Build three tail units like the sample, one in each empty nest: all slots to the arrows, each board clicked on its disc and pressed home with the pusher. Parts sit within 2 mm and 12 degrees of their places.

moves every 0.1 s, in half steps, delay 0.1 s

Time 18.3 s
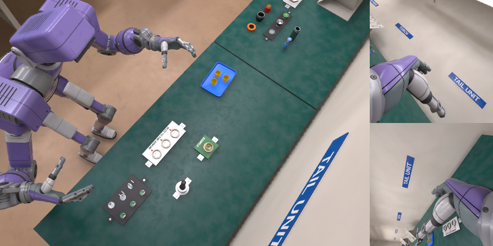C568 R425707287571484569570525433096t515488623i521606624m504606625r487607622e350774304 L503716402531488406412534466096t515512623i521394624m504394625r487393622e416780464

hold
R500496500 L500496500
R500484500e486482498 L500484500e500488496
R498470501e479466499 L498470501e499474494
R498458501e479452497 L498456501e501462493
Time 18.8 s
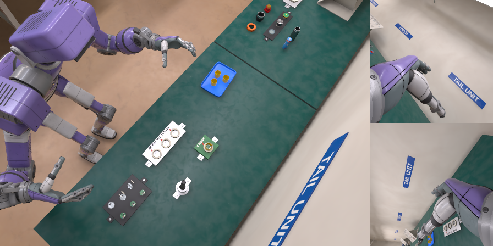C568 R425703288571484569570524433096t515488623i521606624m504606625r487607622e348770303 L503711402531488406412534466096t515512623i521394624m504394625r487393622e416777463

R500450500499500498500e483448492 L500448500500500500500e506460490
R500444500e485446487 L500442500e511460490
R500448500e489450490 L500448500e507460492
R500456500e491454495 L500456500e502460495
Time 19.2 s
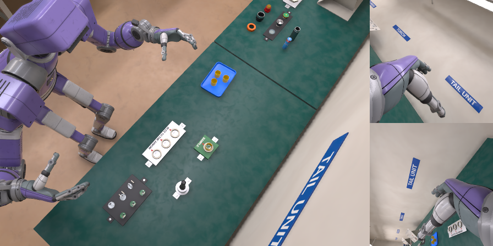C568 R425692288571483569571524433096t515488623i521606624m504606625r487607622e345760301 L503700402531488406412534466096t515512623i521394624m504394625r487393622e418769461

R500456500e493454499 L500456500499500498500e498458496
R500456500e494454501 L500458500e496458497
R500456500e493454499 L500456500e499456498
R500458500e494456501 L500458500e499456498
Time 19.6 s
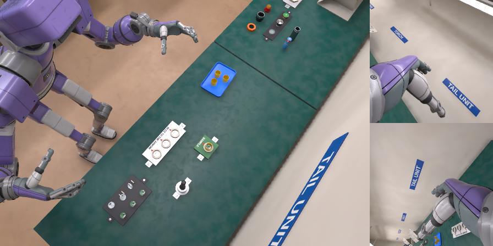C568 R425684288571483569571524433096t515488623i521606624m504606625r487607622e344750300 L503692402531487406412534466096t515512623i521394624m504394625r487393622e418760461

R498458501e492454502 L500456500e496456497
R500458500e490454502 L500458500e496456497
R500458500e489452501 L500458500e496454497
R502464499e487454506 L500466500501500502500e489454501
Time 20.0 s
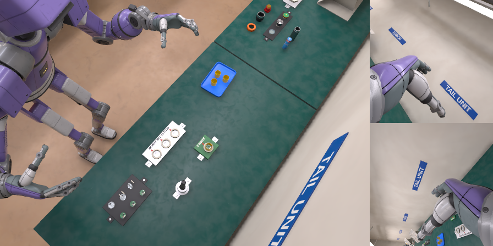C568 R425674288571483569571523433096t515488623i521606624m504606625r487607622e342740300 L503683402531487406412535466096t515512623i521394624m504394625r487393622e418751460

R502480499501500502500e486464513 L502482499e482460504
R502496499e489482510 L502498499501500502500
R502504499 L502506499
hold
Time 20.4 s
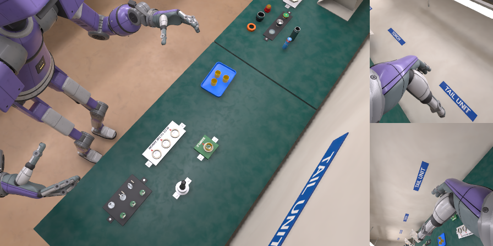C568 R425673287571484569570525433096t515488623i521606624m504606625r487607622e340735302 L503682401531488406412533466096t515512623i521394624m504394625r487393622e415746461

hold
hold
hold
B501503498
B503507495
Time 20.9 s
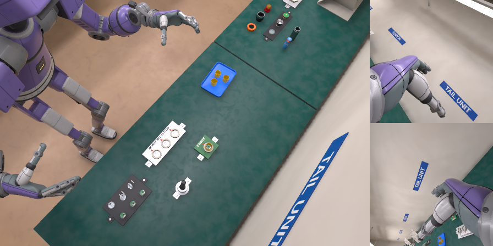C568 R425673287571484569570524433096t515488623i521606624m504606625r487607622e340735302 L503681401531488406412534467096t515512623i521394624m504394625r487393622e415746461

R501498502 B506512491
B508517488
B510522485
B512526481
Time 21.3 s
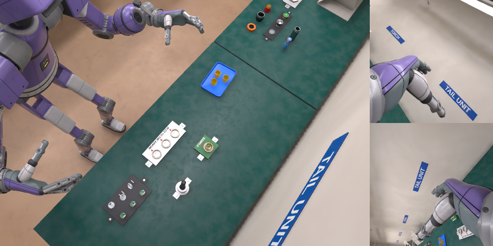C568 R427672291573484566568524431096t515488623i521606624m504606625r487607622e342735308 L509681402528488405411534470096t515512623i521394624m504394625r487393622e423746464

B514529479
B515532477
B516534475
B517536474
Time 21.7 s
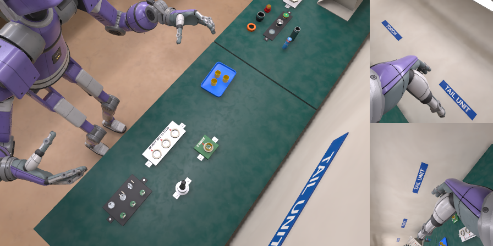C568 R430672297577484561563524427096t515488623i521606624m504606625r487607622e347735320 L519681402522488403409534475096t515512623i521394624m504394625r487393622e437746470

B519538472
B519538472
B519538472
B518538473
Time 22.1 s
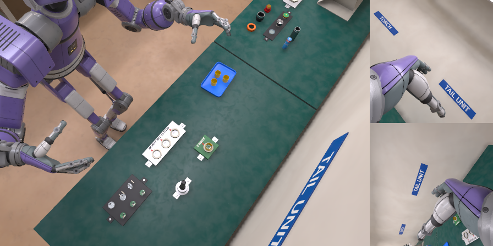C568 R436672304583484554556524421096t515488623i521606624m504606625r487607622e354735333 L534681402513488402407534484096t515512623i521394624m504394625r487393622e457746476

B517537474
B517536474
B516532476
B514529479
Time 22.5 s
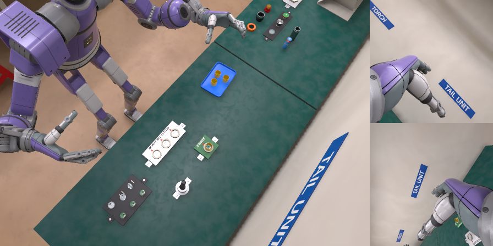C568 R441672310586484548551524417096t515488623i521606624m504606625r487607622e361735345 L546681400506488401406534490096t515512623i521394624m504394625r487393622e474746480

B512526481
B510522484
B509519486
B507514490
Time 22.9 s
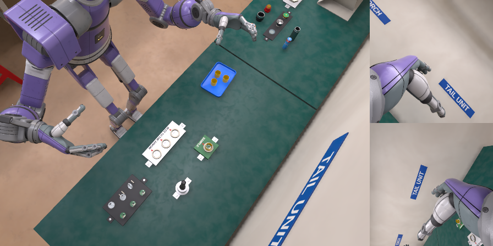C568 R444672314588484544547524415096t515488623i521606624m504606625r487607622e367735353 L553681399501488401406534495096t515512623i521394624m504394625r487393622e486746482

B504509494
hold
hold
hold
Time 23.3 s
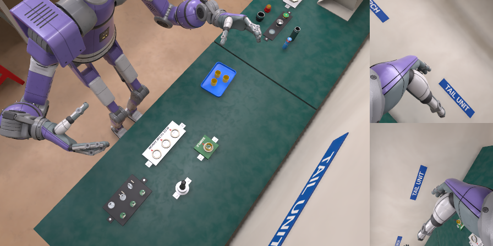C568 R444672314589484543546524415096t515488623i521606624m504606625r487607622e368735355 L554681399501488401406534495096t515512623i521394624m504394625r487393622e489746482

hold
hold
hold
hold
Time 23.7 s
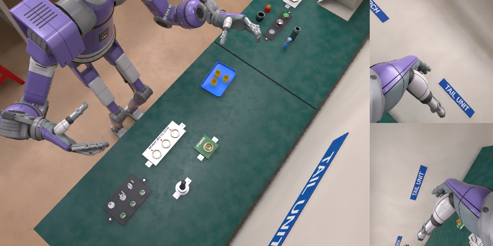C568 R444672314589484543546524415096t515488623i521606624m504606625r487607622e368735355 L554681399501488401406534495096t515512623i521394624m504394625r487393622e489746482

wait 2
Li498500500m500512501r500507501
Li496500500m500543488r500533498
Li495500500m501558464r502561474
Lm502544455r502555453
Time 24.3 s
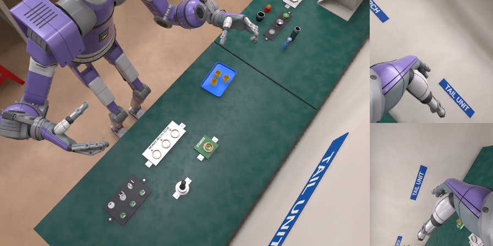C568 R444672314589484543546524415096t515488623i521606624m504606625r487607622e368735355 L554681399501488401406534495081t515512623i517394624m504437613r485430618e489746482

Li498500500m502520465r505530450
Lm501505485r502507473
Lm501502493r500502491
Lm500500495r500500495
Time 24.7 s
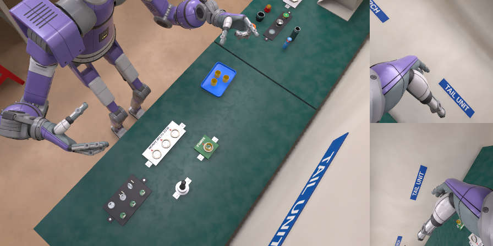C568 R444672314589484543546524415096t515488623i521606624m504606625r487607622e368735355 L554681399501488401406534495072t515512623i516395624m506456578r490460570e489746482

hold
R501498501504500499500
R504496502510498496500
R507494504517496492500e496500504
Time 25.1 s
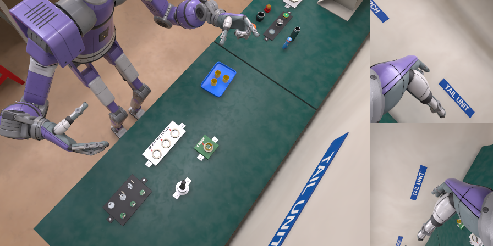C568 R445672315588480543548527416096t515488623i521606624m504606625r487607622e368735355 L554681399501488401406534495072t515512623i516395624m506456574r490460566e489746482

R511490506526494487500e491498505
R513488507533492483500e490498507
R514486506542490480500e490498507
R515484508552486479500e488498508
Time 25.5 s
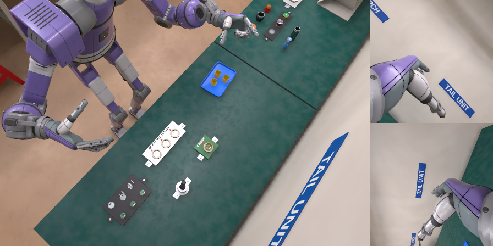C568 R447668316581458541557541429096t515488623i521606624m504606625r487607622e366735356 L554681399501488401406534495072t515512623i516395624m506456574r490460566e489746482

R515484505560484476500e487498510
R516488502570484472500e484498512
R514492498579482473500e483498514
R513496493586478471500e483496514
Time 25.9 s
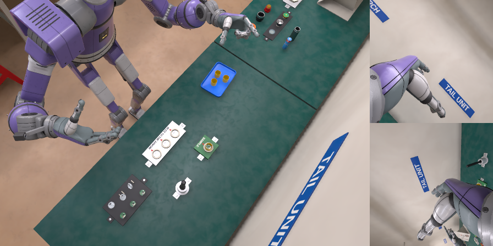C568 R450665316568431523571556458096t515488623i521606624m504606625r487607622e363735358 L554681399501488401406534495072t515512623i516395624m506456574r490460566e489746482

R513502488594476469500e481494515
R513514482601474468500e480494516
R513526476610472468500
R512538472614472467500
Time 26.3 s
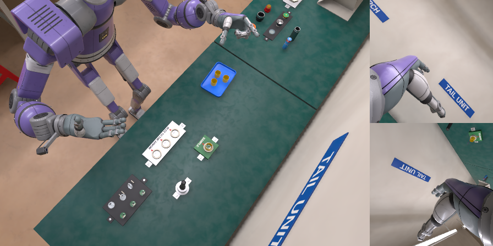C568 R452667310550417477587548513096t515488623i521606624m504606625r487607622e359733361 L554681399501488401406534495072t515512623i516395624m506456574r490460566e489746482

R509550469621472465500
R508556468627470460500
R507560466631472456500
R508568465633474452500
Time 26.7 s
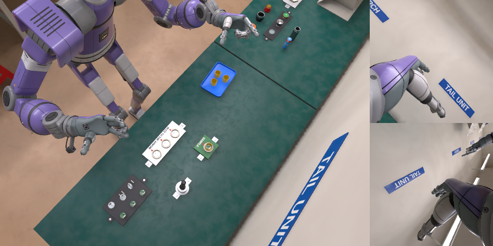C568 R453679301541452423585490552096t515488623i521606624m504606625r487607622e355731363 L554681399501488401406534495072t515512623i516395624m506456574r490460566e489746482

R508582471634478453500
R509594478634484453500e482482495
R509602489634490453500e480478491
R507604496634496453500e485478487
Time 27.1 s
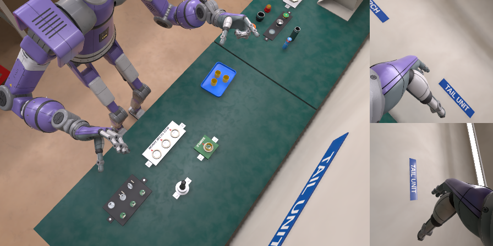C568 R456704296549530418561421507096t515488623i521606624m504606625r487607622e351728363 L554681399501488401406534495072t515512623i516395624m506456574r490460566e489746482

R510596502627500457500e489476477
R515576508611504467500e494472464
R519558512598502476500e499470455
R519546518584502484500e501470455
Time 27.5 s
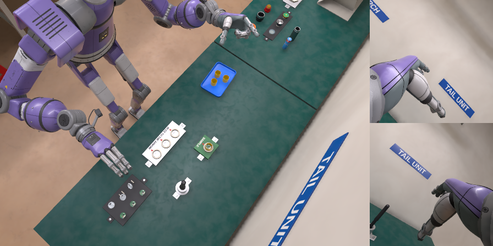C568 R459721300559569458543429444096t515488623i521606624m504606625r487607622e350723356 L554681399501488401406534495072t515512623i516395624m506456574r490460566e489746482

R516544523577502488500e501470458
R512538527568504494500e503470462
R508536529564506498500e504472466
R506532530558506500500e504474469
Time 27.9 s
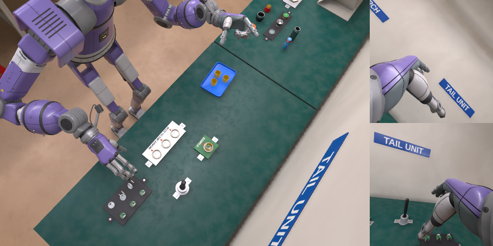C568 R462728306561578489538458418096t515488623i521606624m504606625r487607622e351717349 L554681399501488401406534495072t515512623i516395624m506456574r490460566e489746482

R503528530552506503500e502476473
R499524525542506504500e503478477
R498518524535504505500
R498516521530504505500
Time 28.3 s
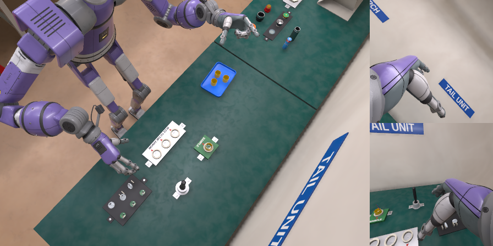C568 R462734313559579514535491407096t515488623i521606624m504606625r487607622e351713344 L554681399501488401406534495072t515512623i516395624m506456574r490460566e489746482

R498510516521504505500
R498506510513502502500
R498502504507500502500
hold
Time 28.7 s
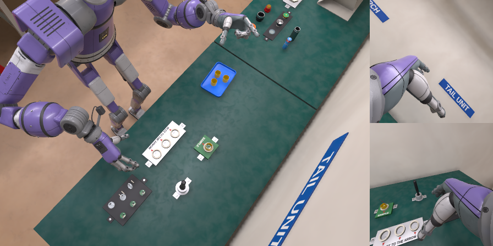C568 R461735315558579520533500406096t515488623i521606624m504606625r487607622e352712343 L554681399501488401406534495072t515512623i516395624m506456574r490460566e489746482

R500500500500500500500
hold
R500500500
L501510501506500503500t500495501i500504501
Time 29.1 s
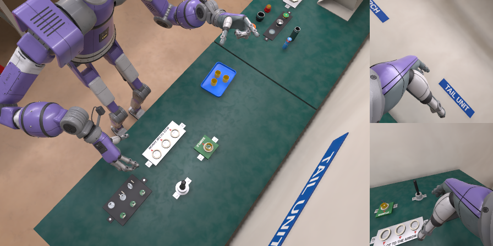C568 R461735315558579520533500406096t515488623i521606624m504606625r487607622e352712343 L554681399501488401406534495072t515512623i516395624m506456574r490460566e489746482

L506530503514498509500t500490501i500510501
L510552505524494516500t500488501i500511501
L513574505535494522500t500487500i500513500
L515586505542496524500t500488500i500513500
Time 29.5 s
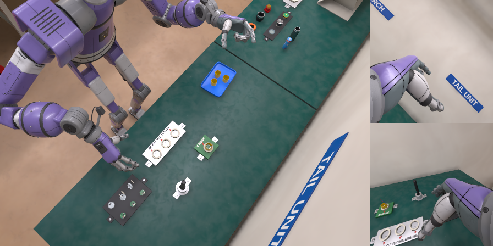C568 R461735315558579520533500406096t515488623i521606624m504606625r487607622e352712343 L556694399504508400403522498049t515497624i516410625m506456574r490460566e487746484

L518594508547496527500t500487500i500513500
L521596508549498528500t500497500i500503500
L521596505549500528500t500484499i500514499m500500499r500500499
L521596505549504526500t500499500i500502500m500500501r499500500
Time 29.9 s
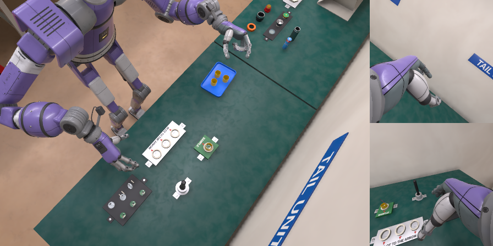C568 R461735315558579520533500406096t515488623i521606624m504606625r487607622e352712343 L559713401501537407400505501035t515488624i515419625m506456574r490460566e492742489

L520594503549506526500t500497500i500504500m500500501
L520594503549508526500t500492499i500509499m500501500
L521590502546510523500t502470493i503530492m500500497r500500498
L520578503540510520500t500499500i500499500m500501500r501500500
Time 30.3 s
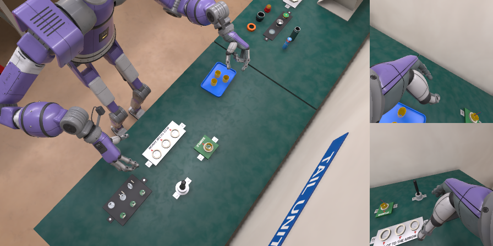C568 R461735315558579520533500406096t515488623i521606624m504606625r487607622e352712343 L563733402487565425401486505013t516474623i516435623m506457573r489460565e502736490

L514556503531508515500m500500501
L507534502520506509500t499516503i498482504
L503514500
hold
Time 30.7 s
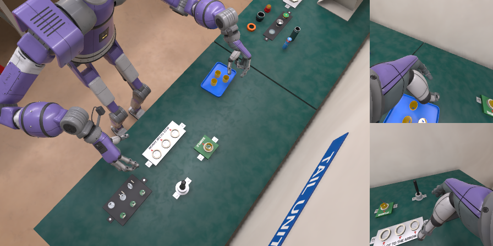C568 R461735315558579520533500406096t515488623i521606624m504606625r487607622e352712343 L565742403478574437403477506027t515482624i515424626m506457574r490460566e507733489

L500500500
hold
L493508507499494499500
L481522523496480493500
L465540544490464487500
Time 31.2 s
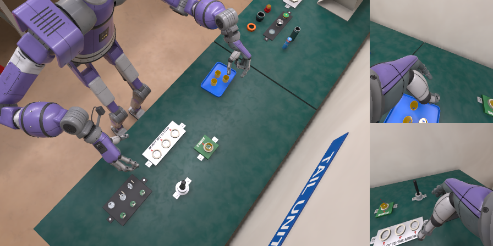C568 R461735315558579520533500406096t515488623i521606624m504606625r487607622e352712343 L563744405484574435402479501027t515483624i515424626m506457574r490460566e504735491

L449556562486450480500
L443564568488444476500
L444574566489442474500
L453572552492450477500e327530471
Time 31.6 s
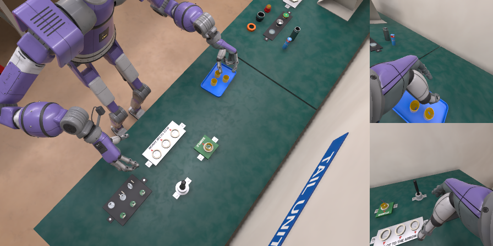C568 R461735315558579520533500406096t515488623i521606624m504606625r487607622e352712343 L555755416516569429405491470027t515483624i515424626m506457574r490460566e470746495

L469560534496466484500e386510478
L485540514499482490500e448500491
L496520504
hold
